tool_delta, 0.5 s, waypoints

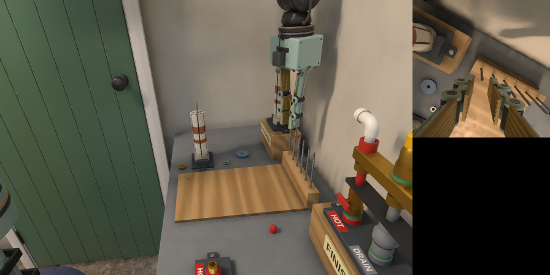R 227 343 740, 0 100 0, 39 0 -92, 26. Base. Camera 534, -4 46 89, 100 9 0

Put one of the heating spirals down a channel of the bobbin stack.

R500500515500500500490 B500500500
